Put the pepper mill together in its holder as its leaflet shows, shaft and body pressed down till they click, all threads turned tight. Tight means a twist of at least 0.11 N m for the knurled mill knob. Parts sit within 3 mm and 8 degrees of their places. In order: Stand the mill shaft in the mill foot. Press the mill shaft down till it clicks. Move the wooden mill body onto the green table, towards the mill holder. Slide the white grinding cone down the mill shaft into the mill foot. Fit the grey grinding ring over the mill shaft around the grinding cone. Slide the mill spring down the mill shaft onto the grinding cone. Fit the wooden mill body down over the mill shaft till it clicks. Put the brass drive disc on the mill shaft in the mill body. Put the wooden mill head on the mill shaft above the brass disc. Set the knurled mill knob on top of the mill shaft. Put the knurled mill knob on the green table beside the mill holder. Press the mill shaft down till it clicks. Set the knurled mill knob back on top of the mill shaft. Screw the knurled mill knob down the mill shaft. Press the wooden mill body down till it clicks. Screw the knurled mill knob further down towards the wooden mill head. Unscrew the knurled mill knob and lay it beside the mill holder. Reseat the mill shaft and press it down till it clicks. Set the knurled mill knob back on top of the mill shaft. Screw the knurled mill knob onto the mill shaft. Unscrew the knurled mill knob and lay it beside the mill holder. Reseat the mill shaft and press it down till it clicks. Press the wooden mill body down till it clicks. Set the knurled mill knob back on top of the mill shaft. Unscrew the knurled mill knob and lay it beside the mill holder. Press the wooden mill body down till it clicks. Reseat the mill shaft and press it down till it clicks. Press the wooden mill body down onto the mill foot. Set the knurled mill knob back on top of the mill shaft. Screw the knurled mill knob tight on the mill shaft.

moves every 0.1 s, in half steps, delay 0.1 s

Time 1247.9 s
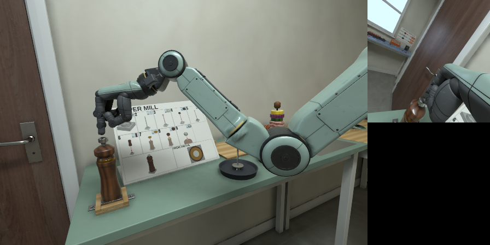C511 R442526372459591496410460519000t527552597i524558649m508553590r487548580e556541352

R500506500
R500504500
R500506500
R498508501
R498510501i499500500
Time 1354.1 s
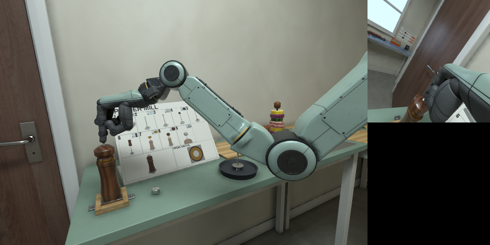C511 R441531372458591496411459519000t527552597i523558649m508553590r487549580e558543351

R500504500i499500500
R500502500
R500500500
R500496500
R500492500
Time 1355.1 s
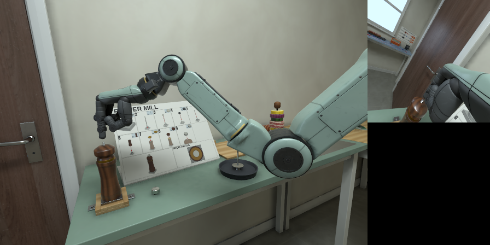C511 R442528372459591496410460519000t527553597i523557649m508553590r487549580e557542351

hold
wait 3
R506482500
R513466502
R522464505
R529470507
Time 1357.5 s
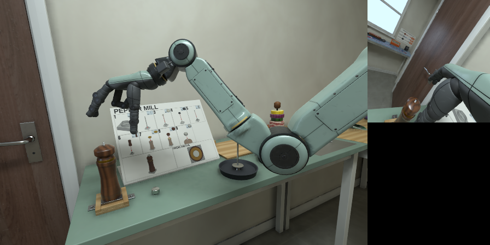C511 R449519374459591496410460519115t520489648i530624650m508624650r487549580e556541354

Rt500502501i500499501m500499500
R503502500494504502500t500506501i500495500m500495500
R504504502488510505500t500509501i500492500m500492500
R505506503485516507500t500511501i500491500m500490500
R508506503481518508500i500490500m500489500
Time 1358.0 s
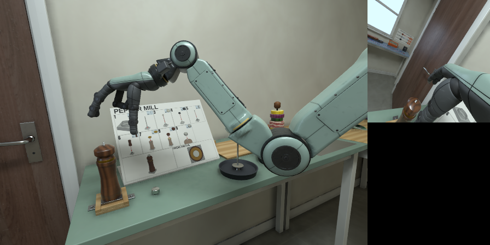C511 R449519374457590494412460524109t520492648i530619650m508621650r487549580e558542353

R510510502477520510500t500506500i500490500m500489500
R510514502477522510500t499503498i500495500m500489500
R510520502477522510500t499502498i500495500m500495500
R510522502477522510500t500505499i500496500m500496500
R508524501475522511500m500498500
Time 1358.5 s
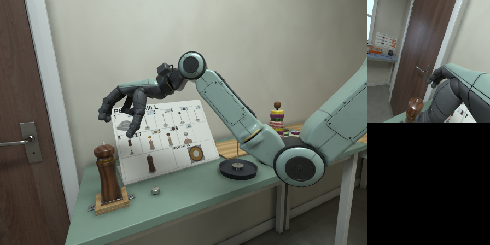C511 R452523375446583484424461552083t519503649i530606650m508605650r487549580e566549350

R510526502475524511500t500505500
R511532501477524510500i500498500m500498500
R510536499477522510500t500507500i500496500m500496499r500500498
R508538501477522510500t500501500i500499500m500499500r500499500
R510540502477524510500i500501500m500501500r500500501
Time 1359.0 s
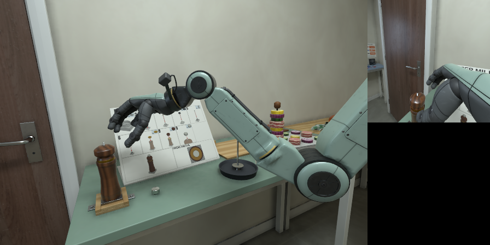C511 R454531375434572478442470575071t520511649i530601650m508601649r487549579e576556344

R511544501478522511500r500500501
R510548499476522512500
R510552499475524511500
R508554501477522510500
R507552499478520508500
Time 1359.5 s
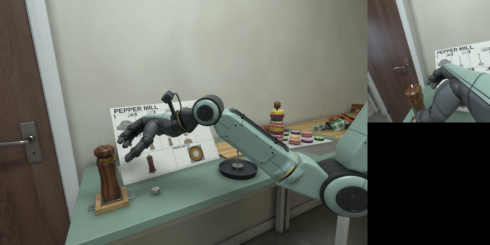C511 R456544375423560479463485592074t520510649i530603650m508602650r487548580e586561339

R507548499480520507500
R507542499484516506500
R506536500488512505500
R503524500490510503500
R503516500494506502500
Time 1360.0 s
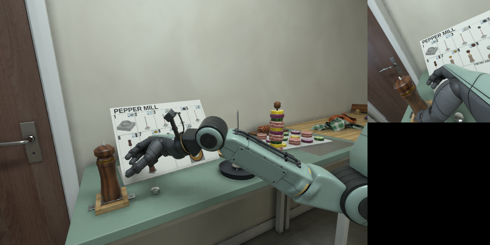C511 R458555375416551482478498598074t520510649i530603650m508603650r487548580e591563336

R503508500
hold
hold
hold
R498500501498500501500
hold
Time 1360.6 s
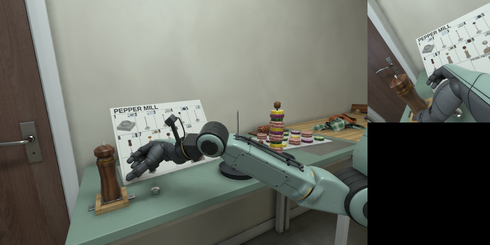C511 R458557375415550483480499598074t520510649i530603650m508603650r487548580e592564336

R500500500
hold
R499500498t500502500i500498500m500498500
R485502497i500499500m500499500
R468506493t500507500i500497500m500497500r500500499
R455510491t500501500i500499500m500499500r499500500
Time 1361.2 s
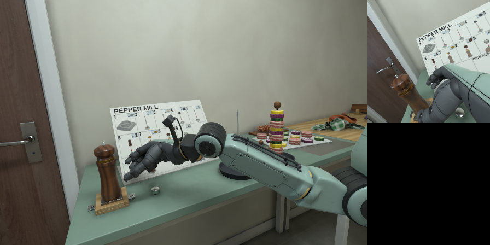C511 R454557374415550482480500598070t520512649i530601650m508601650r487548579e589563336

R451510489t500503500i500498500m500498500r499500500
R455508491t500509500i500495500m500495500r500500498
R465506493t500502500i500499500m500499500r501500500
R474504494t500498500
R480502496i500501500
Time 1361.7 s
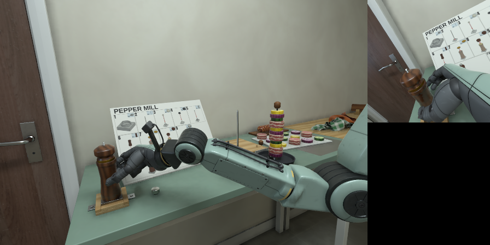C511 R443559372415550482480500598062t520517649i530598650m508598650r487548579e581559337

hold
hold
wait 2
Rt500502500i500498500m500498500
Rt500506500i500495500m500495500
hold
